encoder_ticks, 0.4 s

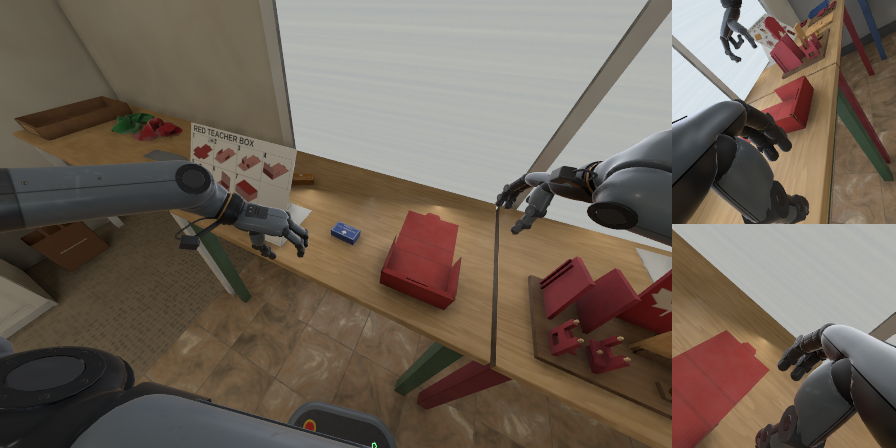R joints 52 102 -49 127 78 -51 55, 557 -291 226, 1 15 -99, 100 -1 1, 64, tips 17 6 124, 27 87 125, 6 87 125, -13 40 66. L joints 40 109 -44 137 141 -37 -55, 411 190 155, 5 -20 -98, -27 94 -20, 50, tips 17 -14 123, 27 -80 124, 6 -80 124, -13 -40 67. Torso joints 608. Base. Head 11 46. Camera 129 15 565, 68 14 -72, 20 -98 0
2638,3203,1486,3499,2933,1468,2669,64,17,6,124,27,87,125,6,87,125,-13,40,66,2506,3292,1550,3609,3651,1629,1423,50,17,-14,123,27,-80,124,6,-80,124,-13,-40,67,608,0,0,2048,2178,2569

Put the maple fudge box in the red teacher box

2638,3204,1486,3500,2932,1467,2670,65,17,6,124,28,87,125,6,87,125,-13,40,66,2505,3296,1550,3609,3657,1629,1417,50,17,-13,124,27,-79,124,6,-80,125,-13,-41,67,608,38,5,2209,2179,2569
